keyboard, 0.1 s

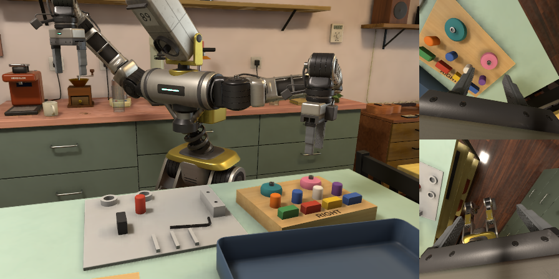R -422 85 1068, 0 100 0, -83 0 56, 110. L 277 260 868, 0 100 0, 60 1 80, 60. Base. Camera 408, 0 27 96, 100 -1 0

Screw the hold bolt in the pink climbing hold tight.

L> r4 q1
